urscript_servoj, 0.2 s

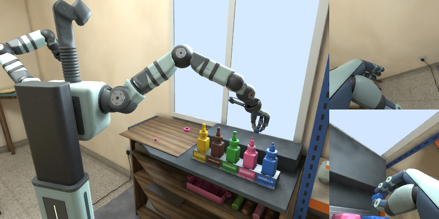R joints 154 45 -85 77 -39 -13 -2, 233 -760 207, 0 0 -100, 60 -80 0, 8, tips 12 28 105, 20 48 106, 5 49 105, -8 35 50. L joints 170 53 47 109 81 -17 -35, 440 330 394, 0 0 -100, -99 -17 0, 81, tips 13 10 103, 18 -89 104, 3 -89 105, -11 -90 102. Torso joints 701. Base. Camera -693 -611 593, 91 26 -32, 27 -96 -2
servoj([2.6936, 0.7850, -1.4863, 1.3491, -0.6750, -0.2335, -0.0350]) # right
rq_move(231) # right
set_thumb([0.012, 0.028, 0.105]) # right
set_index([0.020, 0.048, 0.106]) # right
set_middle([0.005, 0.049, 0.105]) # right
set_ring([-0.008, 0.035, 0.050]) # right
servoj([2.9630, 0.9293, 0.8271, 1.8985, 1.4161, -0.2959, -0.6129]) # left
rq_move(0) # left
set_thumb([0.013, 0.010, 0.103]) # left
set_index([0.018, -0.089, 0.104]) # left
set_middle([0.003, -0.089, 0.105]) # left
set_ring([-0.011, -0.090, 0.102]) # left
set_torso([0.701])
set_base([0.000, 0.000, 0.0000])

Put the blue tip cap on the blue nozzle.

servoj([2.7080, 0.9006, -1.6211, 1.1822, -0.7825, -0.2542, 0.0428]) # right
rq_move(255) # right
set_thumb([0.014, 0.034, 0.103]) # right
set_index([0.020, 0.044, 0.105]) # right
set_middle([0.005, 0.047, 0.104]) # right
servoj([2.9618, 0.9293, 0.8267, 1.8987, 1.4153, -0.2948, -0.6127]) # left
set_base([0.000, 0.000, -0.0004])
